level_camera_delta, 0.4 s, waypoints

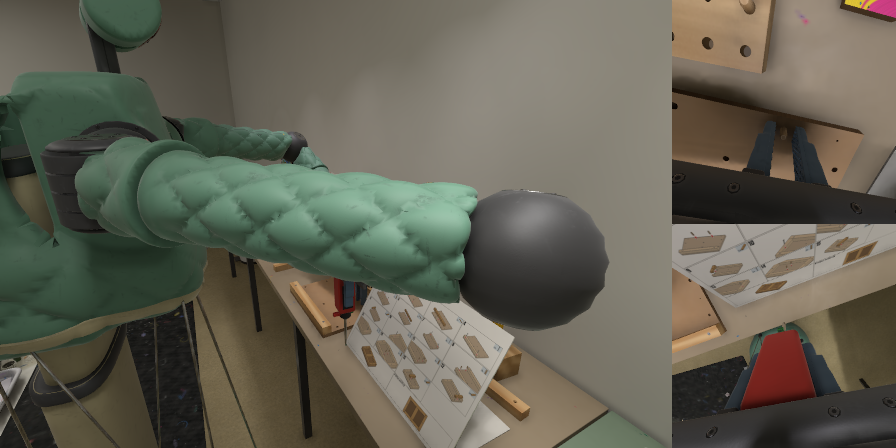R 6 466 734, -1 100 0, 33 0 -95, 42. L 66 685 1054, 0 100 0, 45 0 -90, 20. Base. Camera 1515, -1 36 93, 100 3 0

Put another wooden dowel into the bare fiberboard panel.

R500499500500500500490 L500477502500500500500 B500500500
